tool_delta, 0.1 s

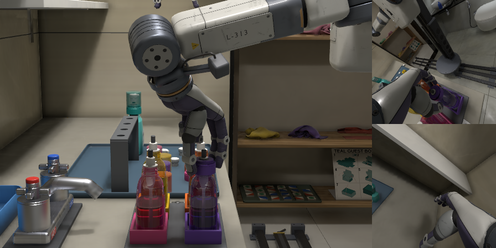R -28 -16 1770, 0 100 0, -99 0 17, 96, tips 15 -12 123, 21 106 124, 4 106 125, -13 107 122, -28 104 102. L 29 246 922, 0 100 -1, -60 -1 -80, 46, tips 15 -16 124, 24 -77 125, 7 -77 125, -10 -40 65, -21 -39 58. Base. Camera 377, 0 19 98, 100 0 0

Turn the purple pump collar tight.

R500500500t500500500 L500500500500500438500t500500500i500500500r500500500l500500501 B500500500
